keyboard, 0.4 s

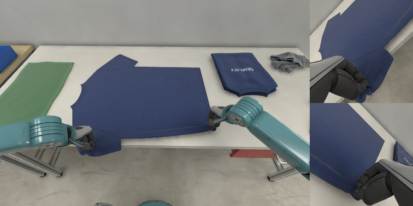R 247 560 318, 0 99 -16, 2 16 99, 0, tips 17 41 123, 22 56 126, 6 54 125. L -252 550 211, -1 95 -30, -2 -30 -95, 0, tips 14 -50 120, 22 -52 124, 3 -54 124. Base. Head 0 52. Camera 1395, 0 78 62, 100 0 0

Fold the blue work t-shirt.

R> s38 k3 thumb 0 2 -1 L> r2 s37 k5
